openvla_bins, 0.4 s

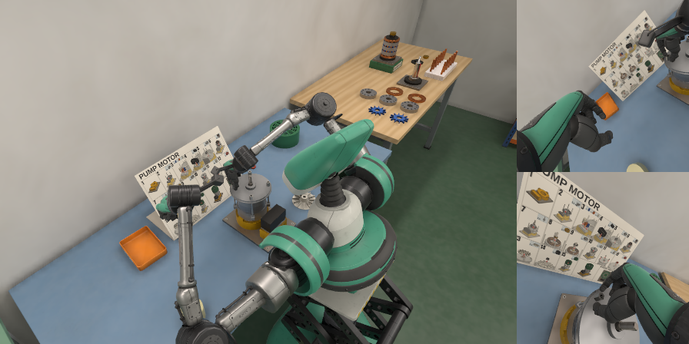R -96 46 1230, 3 75 66, -48 -57 67, 13, tips 15 27 125, 15 66 125, 6 43 74, -10 40 66, -22 40 59. L -216 141 941, 4 75 66, 63 50 -60, 14, tips 15 -27 124, 15 -68 126, 6 -44 74, -10 -40 66, -21 -40 59. Base. Camera 1056, -3 -75 -66

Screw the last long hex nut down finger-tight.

128 129 128 127 86 90 33 128 128 128 128 128 128 128 128 128 128 128 128 128 128 128 128 128 128 128 128 128 38 128 128 128 128 128 128 128 128 128 128 128 128 128 128 128 128 128 128
